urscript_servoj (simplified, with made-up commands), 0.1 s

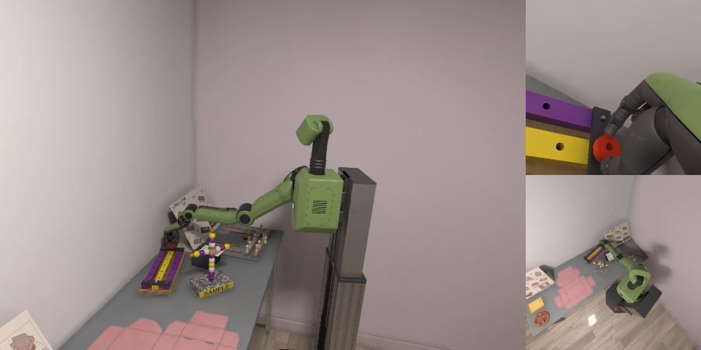R joints 45 11 46 -56 13, 714 -290 72, 0 0 -100, 95 -31 0, 12, tips 10 27 124, 21 63 125, 7 45 69, -10 42 62. Torso joints 737. Base. Camera 305 1237 895, -3 -96 -26, -100 1 6
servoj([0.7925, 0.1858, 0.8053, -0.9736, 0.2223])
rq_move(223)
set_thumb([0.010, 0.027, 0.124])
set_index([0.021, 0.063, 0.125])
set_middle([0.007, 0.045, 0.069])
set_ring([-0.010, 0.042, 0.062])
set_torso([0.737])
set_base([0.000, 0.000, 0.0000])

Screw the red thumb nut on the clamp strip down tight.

servoj([0.7913, 0.1855, 0.8094, -0.9769, 0.2229])
rq_move(255)
set_thumb([0.019, 0.039, 0.121])
set_index([0.017, 0.053, 0.122])
set_base([0.000, 0.000, 0.0001])
